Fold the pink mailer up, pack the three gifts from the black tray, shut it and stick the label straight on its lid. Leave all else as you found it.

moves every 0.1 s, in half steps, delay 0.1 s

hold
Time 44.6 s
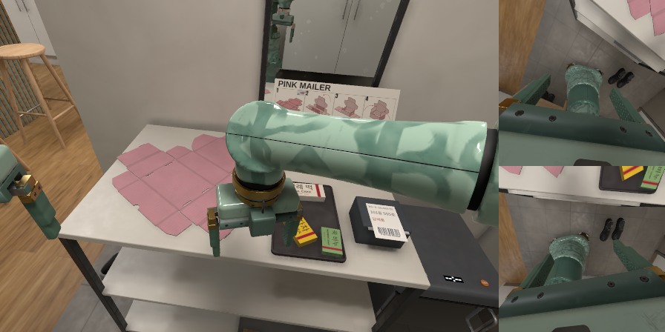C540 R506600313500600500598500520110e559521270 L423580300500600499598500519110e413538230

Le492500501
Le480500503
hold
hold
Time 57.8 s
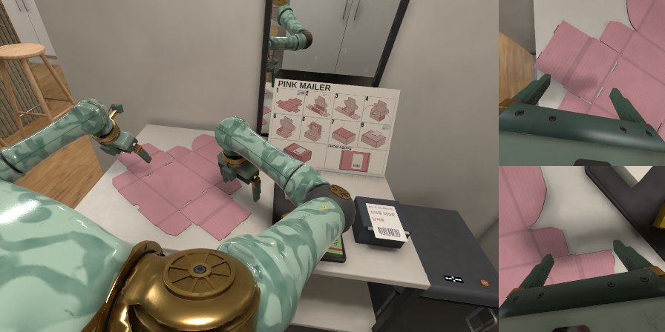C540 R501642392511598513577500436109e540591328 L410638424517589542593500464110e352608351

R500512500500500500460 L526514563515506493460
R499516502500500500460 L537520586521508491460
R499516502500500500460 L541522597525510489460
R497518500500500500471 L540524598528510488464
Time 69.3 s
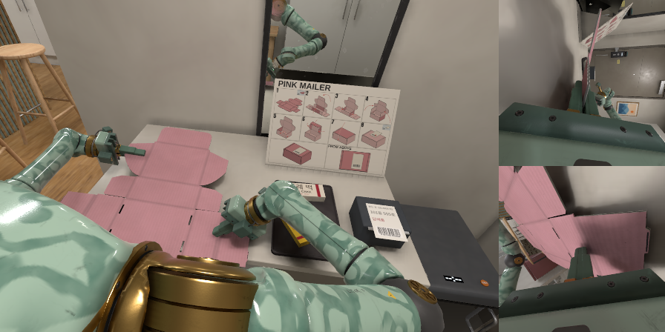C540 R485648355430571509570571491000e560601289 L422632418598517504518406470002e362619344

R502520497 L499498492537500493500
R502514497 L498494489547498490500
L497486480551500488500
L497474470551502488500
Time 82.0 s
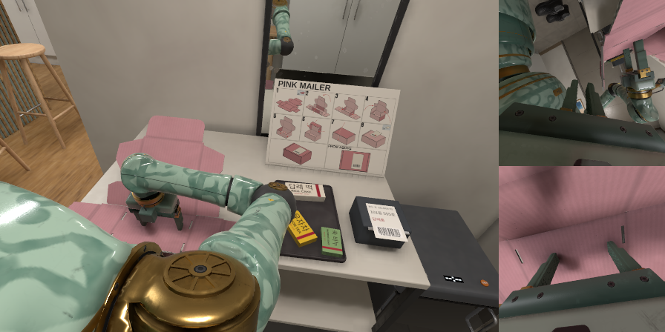C540 R448651364502599514599500489090e517600338 L402640331592534482535448578016e313617281

L490510507461494506500e490490525
L493506503478496504500
hold
hold
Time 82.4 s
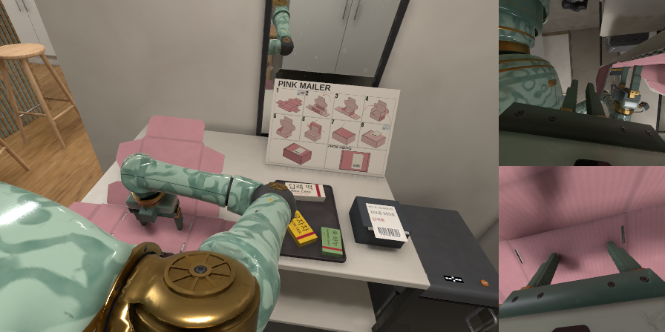C540 R448651364502599514599500489090e517600338 L400643333592532476533475591016e310615286

hold
L505498514501498498517
L509494529500496497534
L513492537500494497500
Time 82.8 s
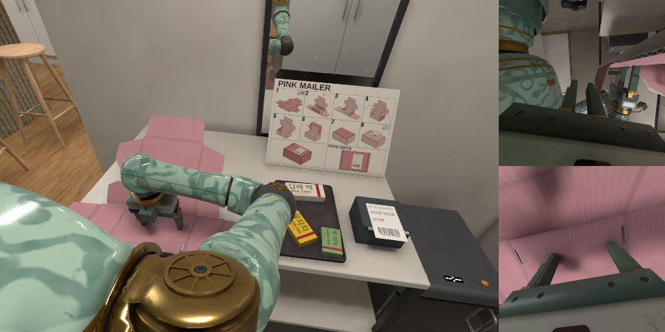C540 R448651364502599514599500489090e517600338 L400643335592531477532475591033e310615287

L517490537500492497500
L530488534500490497500
L543488529501486496500
L553492516501484496500
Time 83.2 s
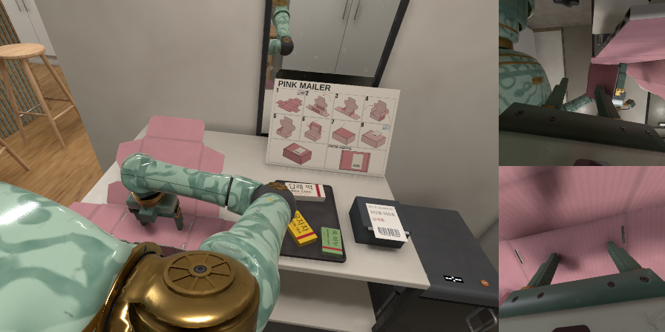C540 R448651364502599514599500489090e517600338 L405641342594529482525475593050e313618291

L554496504501484496500e534534480
L551500495501484496500
L544502490501486496460
L530500490500492497460
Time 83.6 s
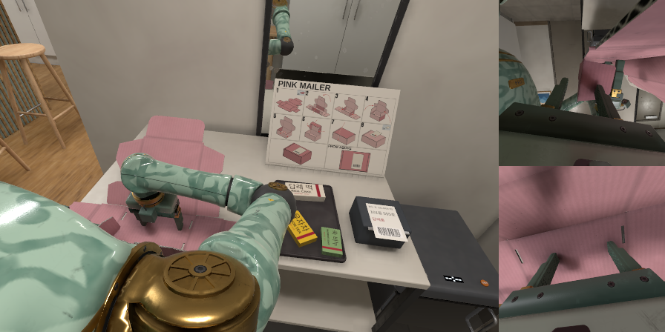C540 R448651364502599514599500489090e517600338 L416640342596526493514474596050e320625288

L513502492498498499460
L505502494500500500492
L502502497500500500495
hold
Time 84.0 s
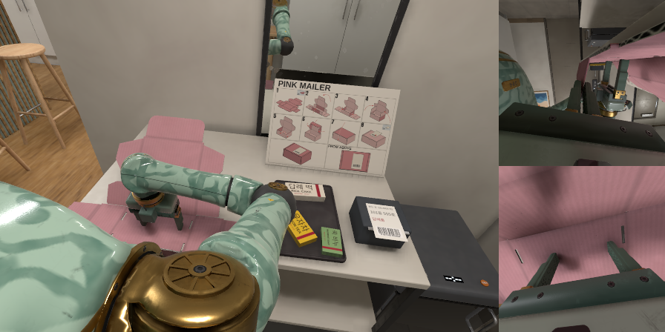C540 R448651364502599514599500489090e517600338 L419640341597525495511474596006e322627286

L503500500500500500534
L500500500
L495500504499502502528
L485500507500504503500
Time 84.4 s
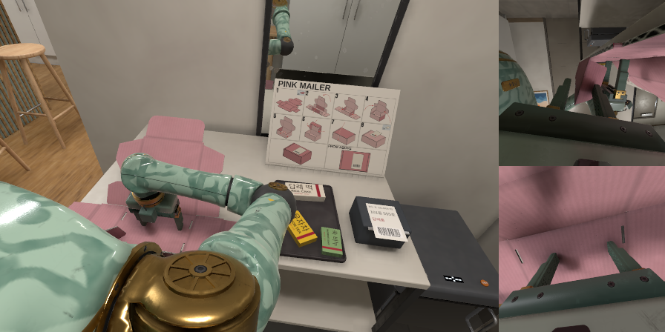C540 R448651364502599514599500489090e517600338 L419640341597525496511474596050e322627285

L475500507500508503500
L461500509500510503500
L449498512500510503466
L435496522e473472510
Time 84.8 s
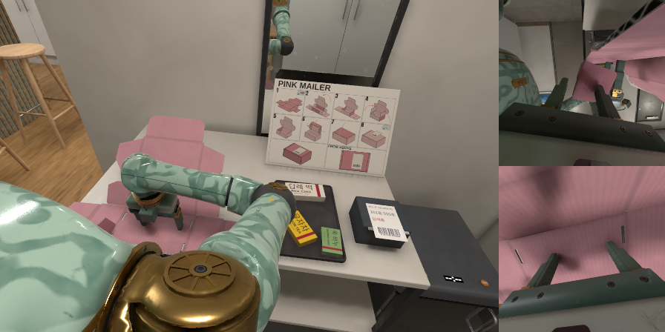C540 R448651364502599514599500489090e517600338 L412640343596527490517474595050e319624289

L427492536497502500500e473472510
L438494551492496501500
L455498566483488503500
L471502580472480504500
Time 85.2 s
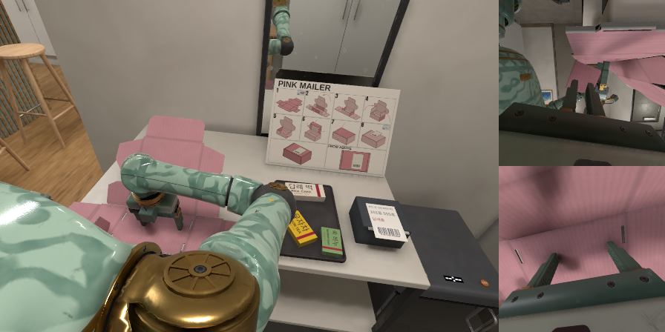C540 R448651364502599514599500489090e517600338 L398639351596528490516478596016e313618292

L480502592464476506500
L489502601461474506500
L498504605463472507500e521504562
L509508613468472507500
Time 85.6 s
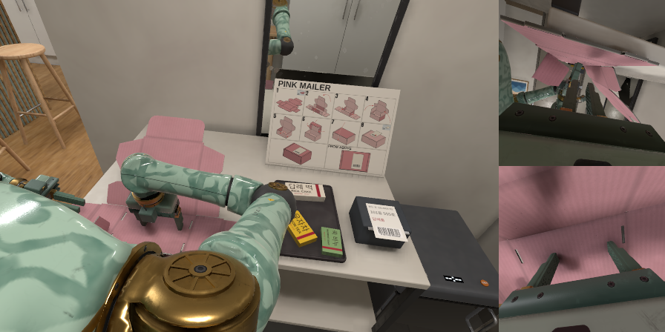C540 R448651364502599514599500489090e517600338 L394639371595530499499504600016e313616304

L516510621473474503500
L521514611479478502500
L526516593485484504500
L546516553493490503500
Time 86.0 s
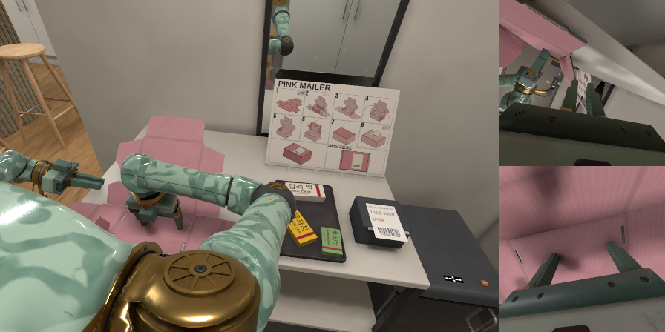C540 R448651364502599514599500489090e517600338 L397642395594532509483523596016e322618320

L560512519
L545508503
L517502500
hold
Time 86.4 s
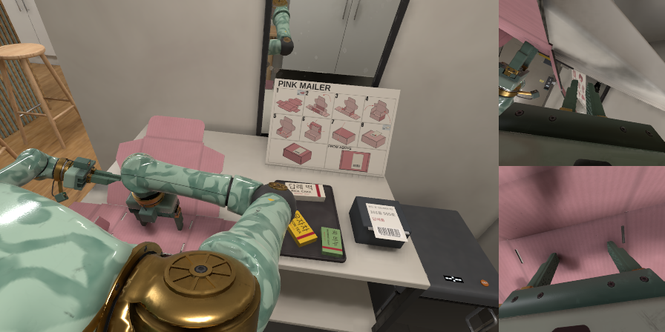C540 R448651364502599514599500489090e517600338 L406644400594533511480524595016e330620326

hold
L500500483498504499517
L501498464500508497534
L504498454500512497500
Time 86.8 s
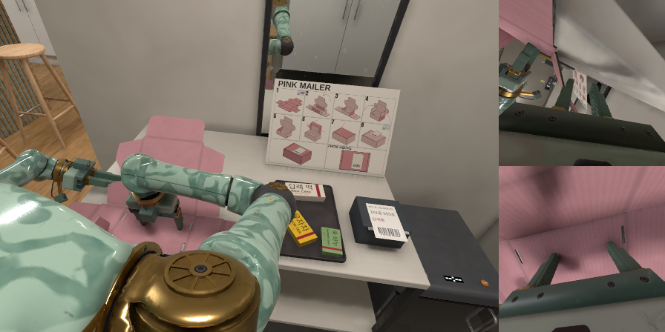C540 R448651364502599514599500489090e517600338 L406644397594533509482525595045e329620325

L508498454500514497500
L523492458498518496500
L543488462499520494500
L557490472499522494500
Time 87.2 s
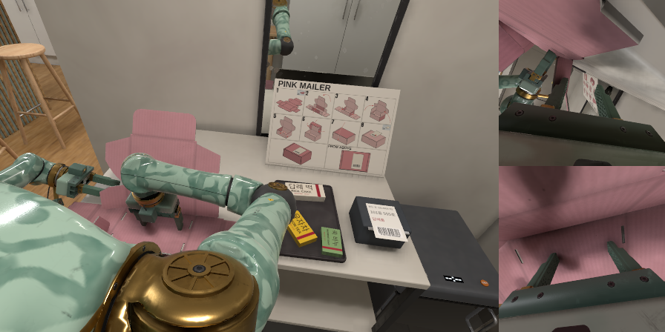C540 R448651364502599514599500489090e517600338 L409642388595530499493526596050e327620322

L556494484499522494500
L554500494501518496500
L548502498501516496460e547510527
L531500495500510497460e531508515
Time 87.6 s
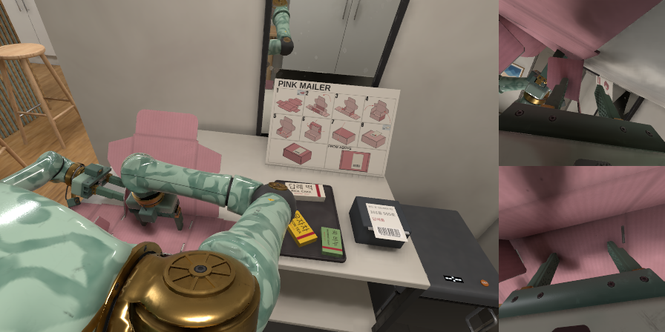C540 R448651364502599514599500489090e517600338 L420641385595526485508525596050e335622328

L516498492500502500460
L504496488500500500480
L503496490
L502498497500498500500
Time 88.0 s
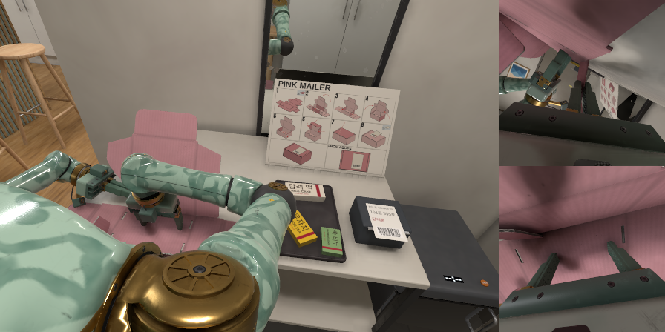C540 R448651364502599514599500489090e517600338 L423641383595525481512526596005e338623330

L502500497500498500535
L502498497
L496500499500498500528
L480502508500494503500
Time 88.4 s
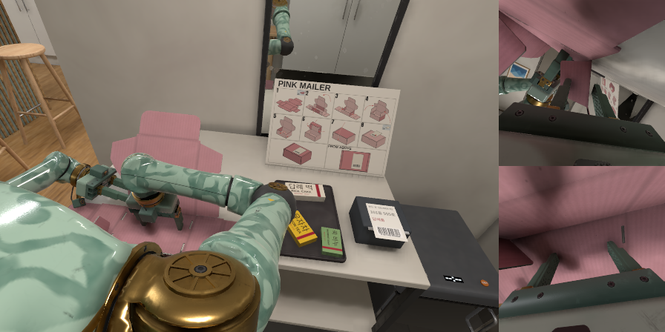C540 R448651364502599514599500489090e517600338 L423640382595525482512526596050e337623329

L466502513500490503500
L460502518500488503500
L461504519500488503500
L476504512
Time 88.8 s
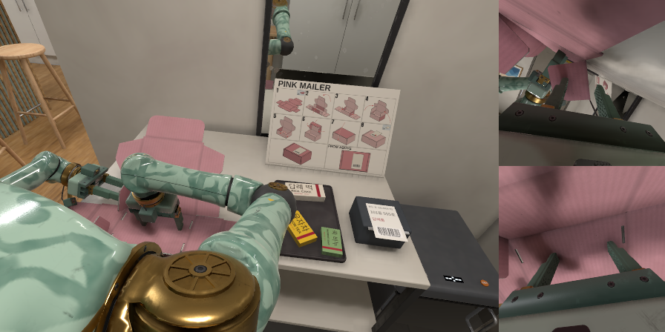C540 R448651364502599514599500489090e517600338 L416641385595527488504526597050e333622327

hold
L500500500500498500500
hold
L500500500500500500500
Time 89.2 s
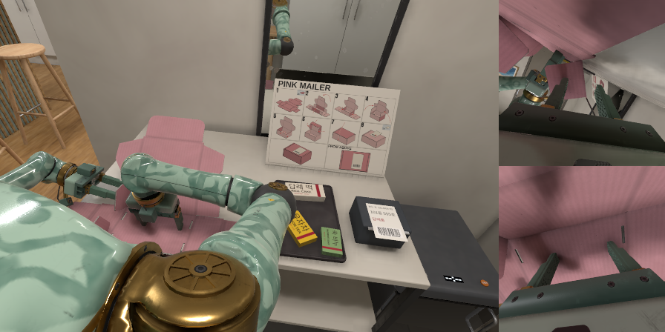C540 R448651364502599514599500489090e517600338 L414641386596528491502526597050e331621326

hold
hold
R507476493498502506460 L473488493529512504510
R515440489495506514460 L447476484562524510500
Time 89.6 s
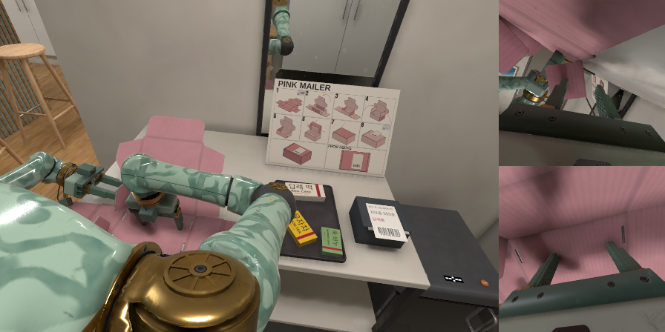C540 R448651363501599514599500489090e517600338 L414641386595528490503524597050e331621326

R521406488496510519460 L442468475581530514500
R525398486495512521466 L451466469589536517500e464482479
R529410484494512523500 L472462467589552520500
R532434483492514524500e557480472 L492464467582562523500
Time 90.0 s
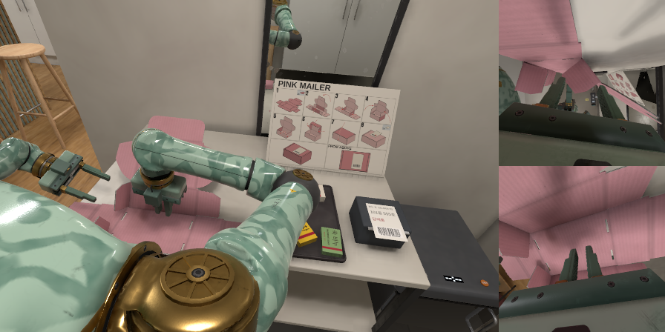C540 R452633361488599511597514481016e526591338 L403634381589545490527467590060e323617322

R532462483491514523500e553500464 L503468472568556522500
R530484482489512519500e546508464 L504476478553544519500
R529494481488512516500e541510463 L504480481545538516500
R530496482488514516500 L506482482544538515500
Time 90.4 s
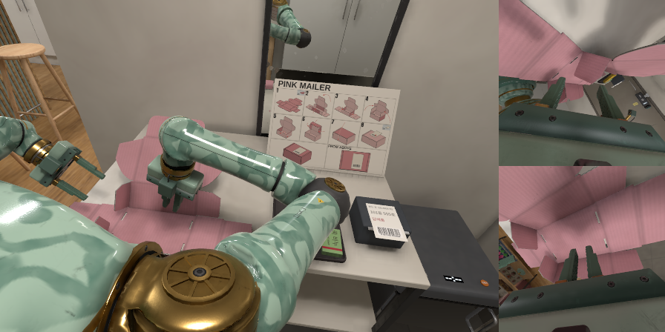C540 R459626358474596507592526471016e538589331 L403628375575564485562440550060e322613326

R535496479487514518500 L509484481544538515500
R539496474486514519500 L510488483544536515500
R541498471485516521500 L509490484544536515500e512500514
R540498472486518522500 L512492484541538515510e517502515
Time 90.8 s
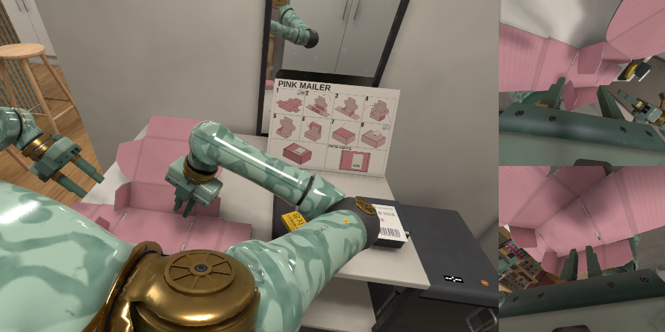C540 R467625353462592501584535458016e548591321 L405625372563577489577438510060e323611330

R538498471486518522500 L517494483535544516500e524494528
R537498470485516521500 L522498484527550517500e531488542
R537498470484516523500 L525500486523552519500e536484549
R536498471484518523500 L525502486522552521500e540482547
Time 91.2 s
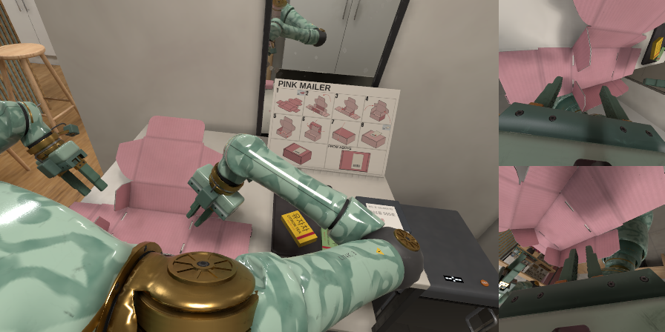C540 R475625347447585497571542444016e558592306 L409625368550586490580450468070e328610335

R527498470486518522500 L529500484522552521500e546482546
R517500470486516522500 L535502483520552520500e552484545
R514500473485514521500 L538504485521552518500e555484543
R513500472485516521500 L538504485525554520500e557482541
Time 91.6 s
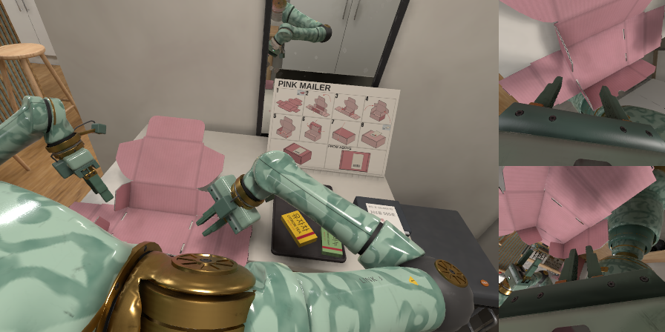C540 R480624341434575496556546431016e565589291 L416625365532594488567469432070e338607345

R503508458478518526500 L543506482528564526500e568478542
R494518446470520530500 L546512481530574527500e573470543
R492530443467520533500 L537530487522578524500e558478529
R489538443469520532500 L523550492513574519500e542500511
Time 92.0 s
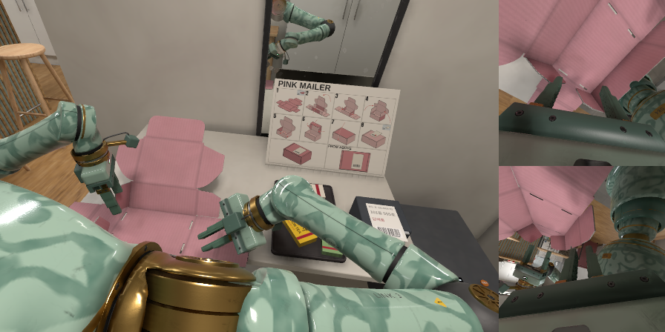C540 R480627331419559494536541416016e568584279 L425628362510599497528495404070e352602354

R488542455473520527500 L514566495507558515500e529528491
R487544466476516522500 L509576494503542510500e519544481
R488540486482510521500 L505574496502522504500e507550473
R487538501489506519500 L500566500e502550467
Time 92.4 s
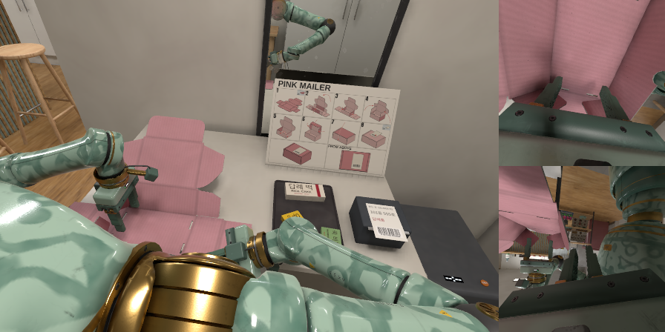C540 R478636323409541496518529406016e568583273 L428643361499600499489499401070e359606354

R489532509492502514500 L498546499e500540470
R489526509493502510500 L498530499
R493514507 L500520500
R496504502499500502500 L500512500
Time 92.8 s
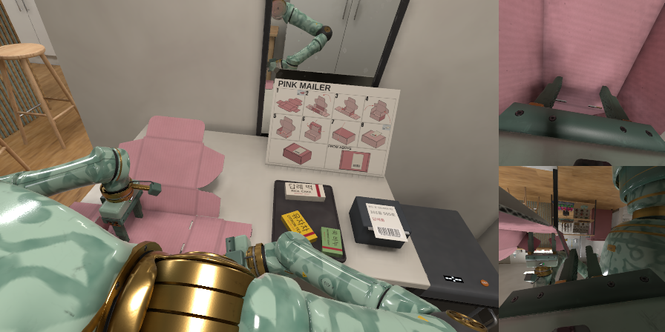C540 R476642324405531496513525404016e566593274 L427652361499600500488500401070e359614348

R500502500 L500512500
hold
hold
hold
R499496512500504500517
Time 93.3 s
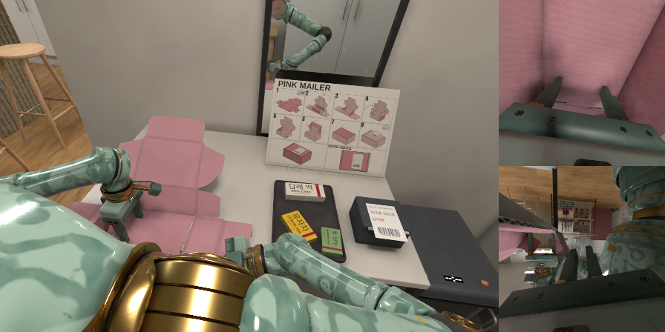C540 R476643324405531495513525404016e565594274 L427652361499600499488499401070e359614348

R498494523502506501534
R496492529500508503500
R491490533500510503500
R477488535500514503500
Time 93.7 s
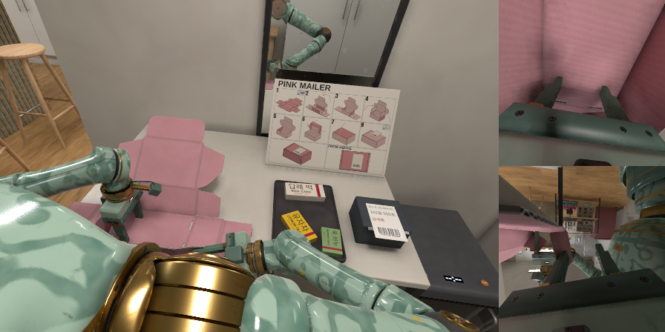C540 R475642329405530500508525403050e565595275 L427652361499600499488499401070e359614348

R463488535501516506500
R453492528501516506500
R450496518502516504500
R451500506500514503500
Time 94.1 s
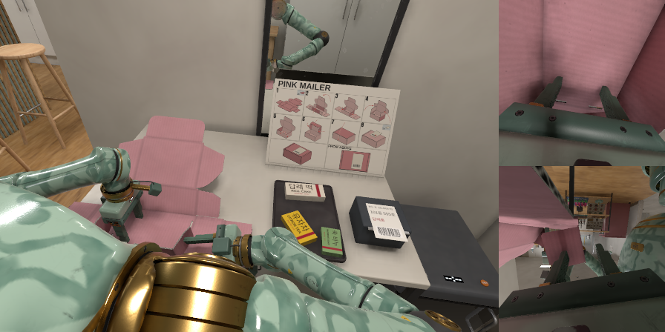C540 R467640335404527511496526403050e563599277 L427652361499600499488499401070e359614348

R454502499500512503460
R470502498500508503460
R484502498499504502464
R494502501500500500500
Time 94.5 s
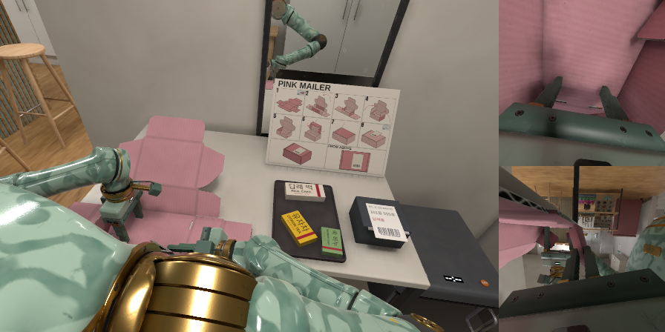C540 R459640335405525518489526404011e561604278 L427652361499600499488499401070e359614348

R496500499
hold
R497500500500498500535
R499500502
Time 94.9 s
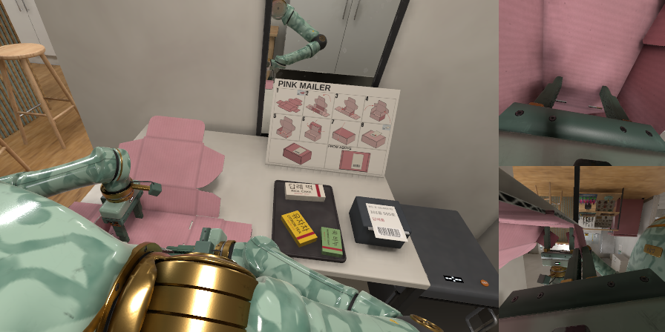C540 R459640335405525519488526404005e561604277 L427652361499600499488499401070e359614348

R502500504498498499538
R516500502498496499500
R527500500500492497500
R540500497500490497500
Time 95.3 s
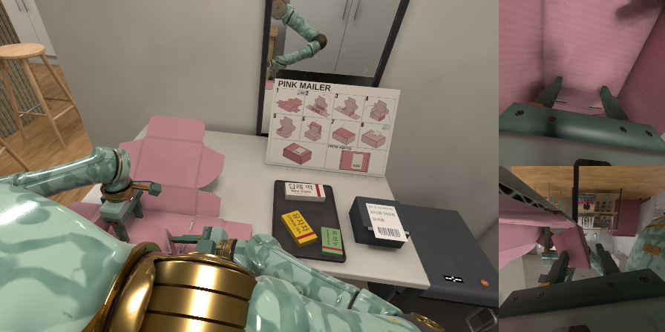C540 R461640335405526516490526404050e561603278 L427652361499600499488499401070e359614348

R551498498500490497465
R569494508
R581492522
R575494540492504501500
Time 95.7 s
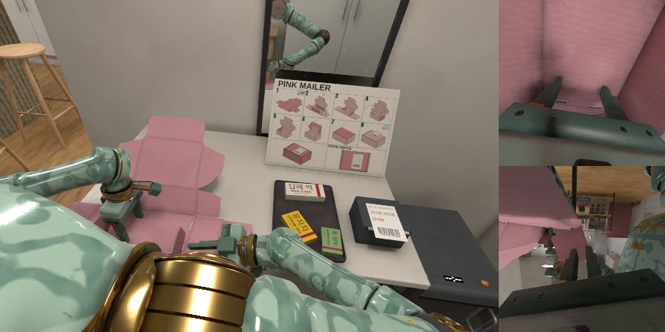C540 R473639336404527511496526403015e564598276 L427652361499600499488499401070e359614348

R559498558483512503500e497506508
R548500574473520503500e489526512
R541502584463524503500e483536520
R535502592460528503500e483532534
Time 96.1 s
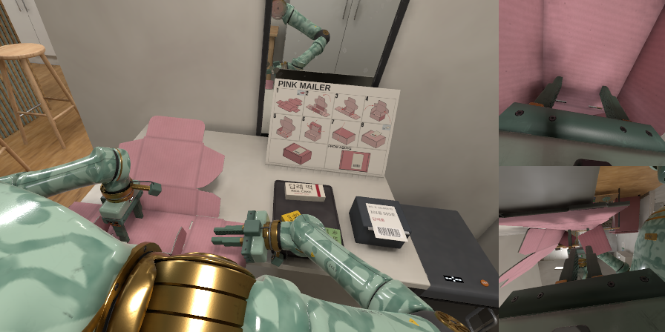C540 R486639349406528517486511402015e564598276 L427652361499600499488499401070e359614348

R527502599463528503500
R519506613466526503500
R514510621470526503500
R505514612478522504500e457536570
